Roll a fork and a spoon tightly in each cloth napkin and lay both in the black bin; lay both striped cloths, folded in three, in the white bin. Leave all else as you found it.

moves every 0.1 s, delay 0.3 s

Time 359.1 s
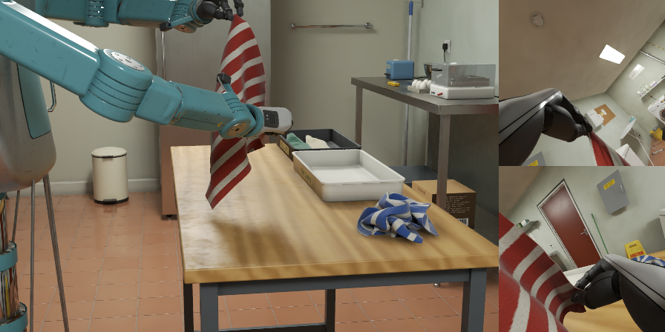C512 R514559632489534593599500512000t516540625i522551626m503546624e451527531 L496500643550547427473588538000t510455623i520458623m504446627e404495720

R500500496498501499500e494510498 L501502499
R500497490495501497500e498503489 L501504499501499501500
R499495484492501495500e497504483 L501506499502498501500
R500494481491502494500e494507483 L501506498502497501500
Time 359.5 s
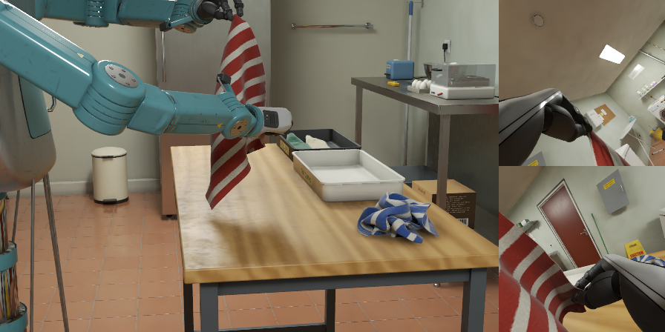C512 R514559631489535593599499512000t516540625i522551626m503546624e447532531 L496500643550547427473588538000t510455623i520458623m504446627e405496720

R500495480491502494500e493508484 L501506498501497501500
R499494481490502494500e494505485 L502507499501497502500
R499494480490502493500e495503485 L502507499502497502500
R499492480490502493500e496501485 L502507498502497502500
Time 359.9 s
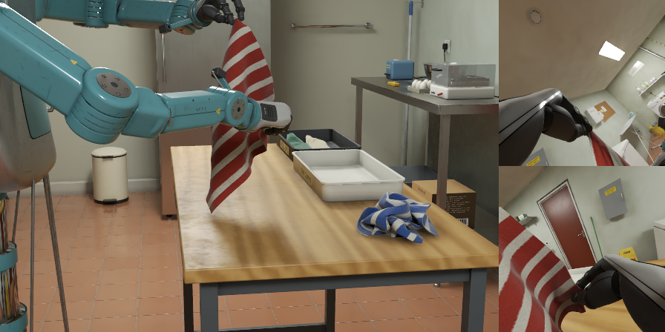C512 R514557624495547588599493510000t516540625i522551626m503545624e445535524 L497503642552549430470587539000t510455623i520458623m504446627e404496720

R499492479489501494500e497500485 L501508498502497502500
R499491480489502493500e498498485 L502508498502497501500
R498490480490502493500e499496484 L502507498502497501500
R497490480490502493500e499495485 L502507498502497502500
